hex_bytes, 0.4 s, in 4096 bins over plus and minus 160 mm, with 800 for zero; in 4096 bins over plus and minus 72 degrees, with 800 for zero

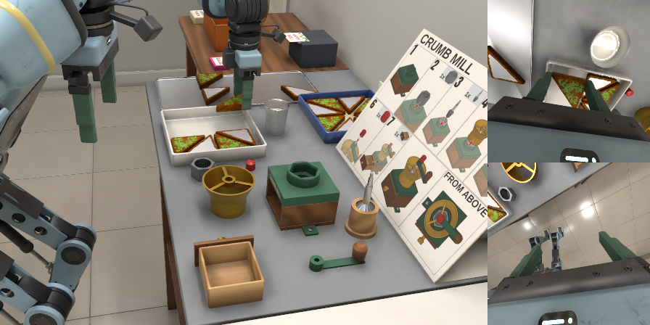R -192 345 655, 0 100 0, -1 0 -100, 110. L 16 508 1062, 0 100 0, 25 0 -97, 64. Base. Camera 580, 2 54 84, 100 -4 0

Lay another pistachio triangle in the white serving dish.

800800800800800800000801816885800800800712800800800
